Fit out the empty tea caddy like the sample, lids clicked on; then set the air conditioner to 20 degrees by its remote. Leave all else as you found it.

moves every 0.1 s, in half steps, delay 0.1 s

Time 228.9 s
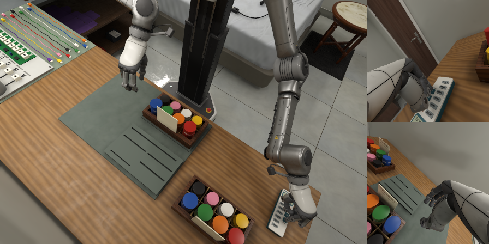C559 R475634374500600500458500409039t514523634i526579635m506579635r489543571e410559441 L612682271500594466474533591000t522453587i519450634m506453581r489456572e617624397

L499436503
L501406504
L505394511
L518394529e571448514
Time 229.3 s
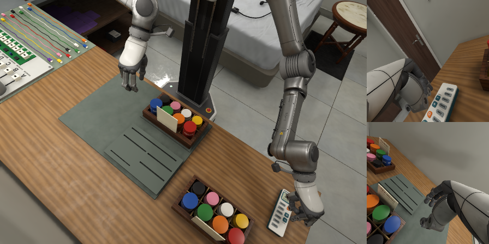C559 R475634374500600500458500409039t514523634i526579635m506579635r489543571e410559441 L613672271500594465474533591000t522453587i519450634m506453581r489456572e624620398

L531406549e578446532
L545420566e580448549
L552436576e575454560
L550452572e562460559
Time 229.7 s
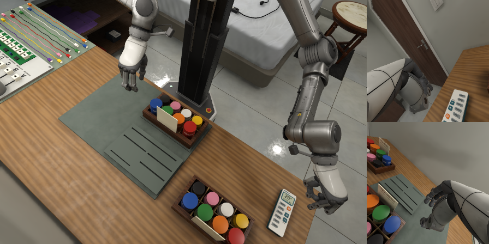C559 R475634374500600500458500409039t514523634i526579635m506579635r489543571e410559441 L620651282500594465474534591000t522453587i519450634m506453581r489456572e644607409

L540464558e545468547
L523478533e524480525
Le508492504
hold
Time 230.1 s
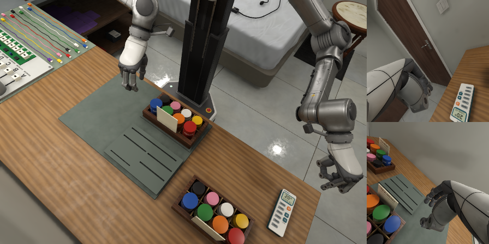C559 R475634375500600500458500409039t514523634i526579635m506579635r489543571e410559441 L627644291500594465475534591000t522453587i519450634m506453581r489456572e650603416

L499498503
hold
hold
hold
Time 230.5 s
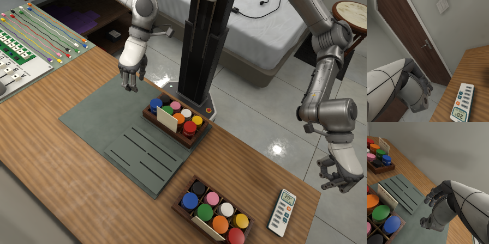C559 R475634374500600500458500409039t514523634i526579635m506579635r489543571e410559441 L627645291500594466475533591000t522453587i519450634m506453581r489456572e650603416

hold
hold
hold
hold
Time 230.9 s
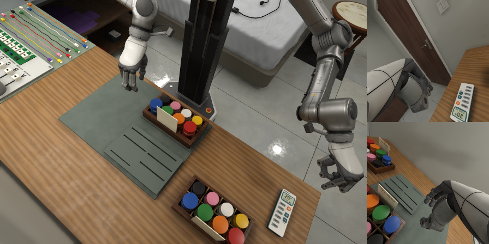C559 R475634374500600500458500409039t514523634i526579635m506579635r489543571e410559441 L627645291500594466474533591000t522453587i519450634m506453581r489456572e650603416

hold
hold
hold
hold
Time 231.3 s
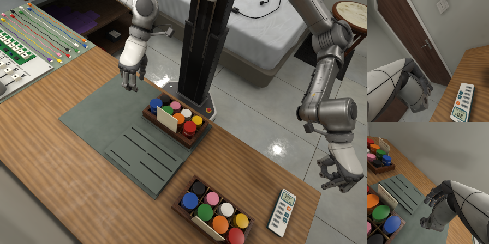C559 R475634374500600500458500409039t514523634i526579635m506579635r489543571e410559441 L627645291500594466475533591000t522453587i519450634m506453581r489456572e650603416

hold
hold
hold
hold
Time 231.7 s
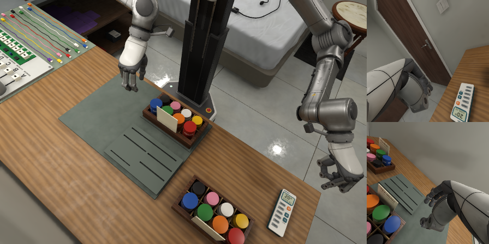C559 R475634374500600500458500409039t514523634i526579635m506579635r489543571e410559441 L627645291500594466475533591000t522453587i519450634m506453581r489456572e650603416

done
